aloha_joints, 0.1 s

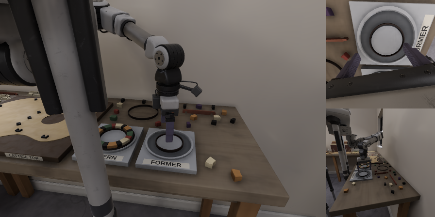R joints 14 108 99 135 83 72 -55, 301 -337 925, 0 0 -100, -100 2 0, 103. Torso joints 673. Base. Camera -157 -253 1220, 89 -14 -44, -14 -99 2
[0.241, 1.878, 1.721, 2.352, 1.453, 1.253, -0.964, 0.93, 0.673, 0.000, 0.000, 0.000]

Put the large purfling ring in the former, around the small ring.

[0.084, 1.887, 1.705, 2.367, 1.440, 1.255, -0.822, 0.57, 0.673, 0.000, 0.000, 0.000]
